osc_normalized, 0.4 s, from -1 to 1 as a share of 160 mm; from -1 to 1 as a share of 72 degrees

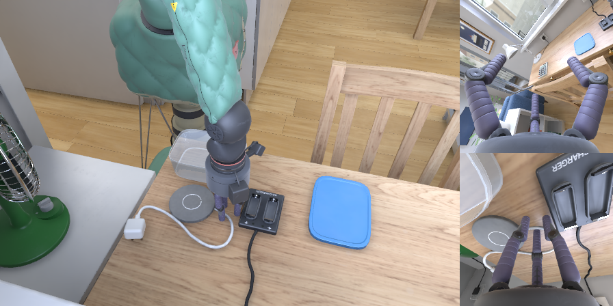R 291 -521 12, 0 0 -100, 99 14 0, 26. L 525 20 361, 29 -95 -7, -89 -24 -38, 102. Camera 417 -962 631, -19 69 -70, 96 27 0

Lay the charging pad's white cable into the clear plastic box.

[-0.004, -0.013, 0.006, 0.000, 0.000, 0.000, 1.00, 0.000, 0.000, 0.000, 0.000, 0.000, 0.000, -1.00]
